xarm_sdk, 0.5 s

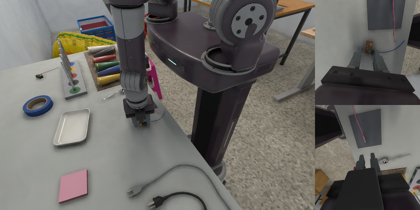R 205 -131 69, 1 0 -100, 100 2 1, 20. L 266 44 24, -4 -16 -99, -97 23 1, 36. Base. Camera 375 472 513, -28 -67 -68, -90 43 -5
right.set_servo_cartesian([205.0, -131.0, 68.7, 179.5, -0.1, 90.9])
right.set_gripper_position(179)
left.set_servo_cartesian([266.2, 43.7, 24.1, 179.7, -9.8, -103.4])
left.set_gripper_position(322)
base.move(0.0, 0.0, 0.0)

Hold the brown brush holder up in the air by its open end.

right.set_servo_cartesian([205.0, -131.1, 68.6, 179.5, -0.1, 90.9])
left.set_servo_cartesian([264.6, 44.5, 21.0, 179.7, -9.8, -103.4])
left.set_gripper_position(0)
